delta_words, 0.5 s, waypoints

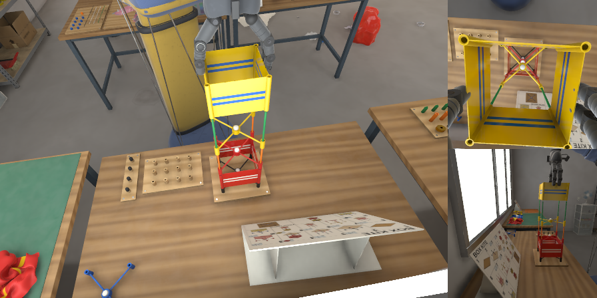R 2 338 509, 0 100 -2, 99 1 12, 138, tips 0 -82 177, 15 78 179, -15 78 178. Base. Camera 869, -5 80 60, 100 7 0

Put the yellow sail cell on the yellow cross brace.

R down 11 away 1 close 15t500509502i500492502m500490502 B500500500
